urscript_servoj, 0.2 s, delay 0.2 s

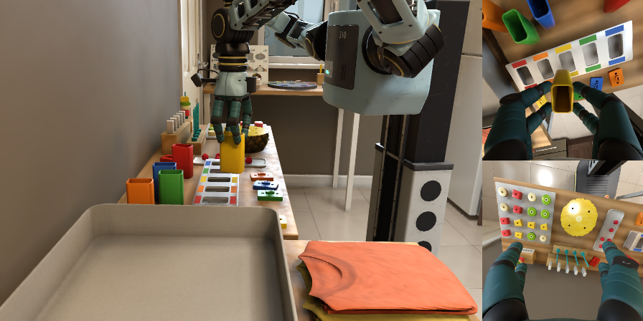R joints 155 88 -123 123 110 -115 -51, 328 -361 285, 0 0 -100, 0 100 0, 112, tips 19 -66 131, 19 66 131, -19 66 131, -19 -66 131. L joints -47 142 50 119 -65 68 -54, 399 143 155, -1 1 -100, -47 -88 -1, 27, tips 19 21 130, 19 -22 131, -19 -22 131, -19 21 131. Torso joints 704. Base. Camera 523 1014 367, -15 -94 -29, -99 16 1
servoj([2.7057, 1.5352, -2.1433, 2.1446, 1.9266, -2.0135, -0.8920]) # right
rq_move(0) # right
set_thumb([0.019, -0.066, 0.131]) # right
set_index([0.019, 0.066, 0.131]) # right
set_middle([-0.019, 0.066, 0.131]) # right
set_ring([-0.019, -0.066, 0.131]) # right
servoj([-0.8288, 2.4841, 0.8771, 2.0781, -1.1328, 1.1791, -0.9384]) # left
rq_move(194) # left
set_thumb([0.019, 0.021, 0.130]) # left
set_index([0.019, -0.022, 0.131]) # left
set_middle([-0.019, -0.022, 0.131]) # left
set_ring([-0.019, 0.021, 0.131]) # left
set_torso([0.704])
set_base([0.000, 0.000, 0.0000])

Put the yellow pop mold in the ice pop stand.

servoj([2.7067, 1.5372, -2.1425, 2.1460, 1.9280, -2.0148, -0.8910]) # right
servoj([-0.9764, 2.5661, 0.9639, 1.9480, -1.1841, 1.1864, -0.5990]) # left
rq_move(228) # left
set_thumb([0.019, 0.011, 0.127]) # left
set_index([0.019, -0.006, 0.125]) # left
set_middle([-0.019, -0.006, 0.125]) # left
set_ring([-0.019, 0.006, 0.126]) # left
